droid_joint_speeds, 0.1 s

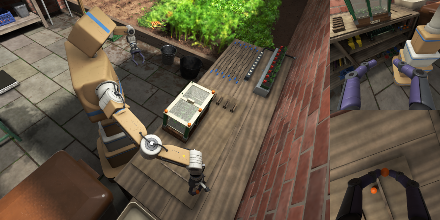R joints 50 74 -52 47 -68 -22 -132, 300 -759 73, 5 -34 -94, -99 -14 -1, 13, tips 0 -16 145, 0 14 145. L joints 64 60 -73 60 -81 51 86, 370 340 145, 1 -86 -51, -100 -1 0, 38, tips 0 28 146, 0 -27 146. Torso joints 555. Base. Camera 11 -858 1073, 29 54 -79, 90 -42 4

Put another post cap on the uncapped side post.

[0.69, -0.06, 0.17, 0.19, -0.73, -0.29, 0.04, 1.00, 0.000, 0.000, 0.000, 0.000, 0.000, 0.000, 0.00, -0.01, -0.01, -0.01, 0.00, 0.00, 0.00, 0.69, 0.000, 0.000, 0.000, 0.000, 0.000, 0.000, 0.000, 0.000, 0.000, 0.00]
